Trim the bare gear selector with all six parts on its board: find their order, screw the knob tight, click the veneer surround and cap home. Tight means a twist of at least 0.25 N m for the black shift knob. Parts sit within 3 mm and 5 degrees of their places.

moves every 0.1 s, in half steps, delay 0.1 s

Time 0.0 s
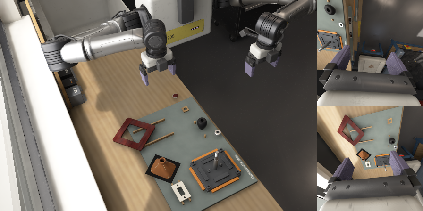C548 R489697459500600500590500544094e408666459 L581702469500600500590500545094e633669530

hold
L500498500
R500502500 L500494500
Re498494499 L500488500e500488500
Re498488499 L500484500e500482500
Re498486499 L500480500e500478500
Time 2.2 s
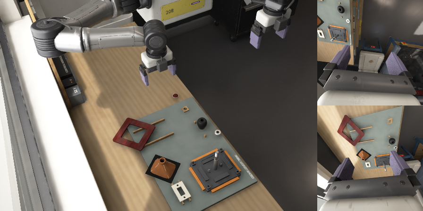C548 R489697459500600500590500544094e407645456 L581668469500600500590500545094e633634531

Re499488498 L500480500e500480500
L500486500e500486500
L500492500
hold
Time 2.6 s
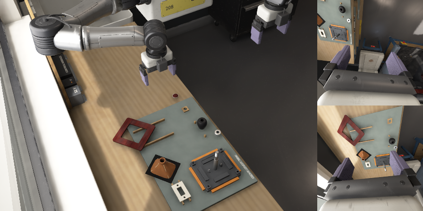C548 R489697459500600500590500544094e407643456 L581664469500600500590500545094e633631531

hold
hold
R501500489502512501500
R503504476504526501500
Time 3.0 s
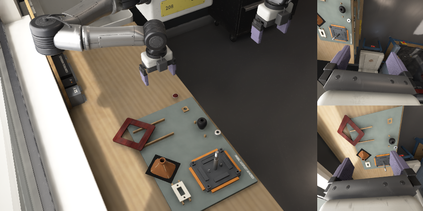C548 R489697458500600501591500541094e407644456 L581664469500600500590500545094e633631530

R508514464507540502500
R510524455509552502500
R510532449509562502500
R511536445511566501500e514510490
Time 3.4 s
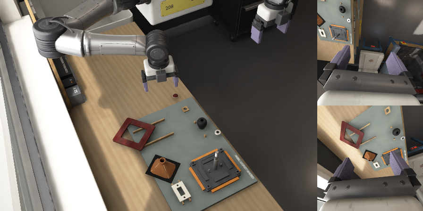C548 R491702448500600507600500505094e410646454 L581664469500600500590500545094e633631530

R513538444510566499500e516510489
R513538444510566497500e512512492
R513538444509566495500
R513538444509566495494
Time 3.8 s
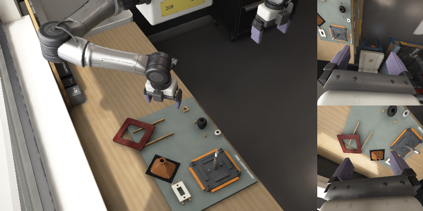C548 R494710436507599514589500455094e413649452 L581664469500600500590500545094e632632530

R513538444508566493500
R515538444508566491489
R515538444505568490500
R514538442504568491494e512516492
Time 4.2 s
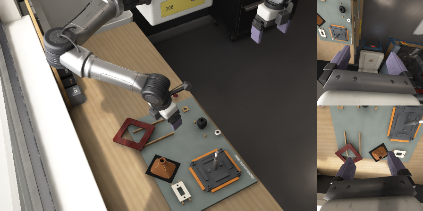C548 R497719424520597514556500417083e416654450 L581664469500600500590500545094e632631530

R514540442503566489500e511516495
R514540440503566489495e513516494
R512540440501566489500
R514536440499566488494
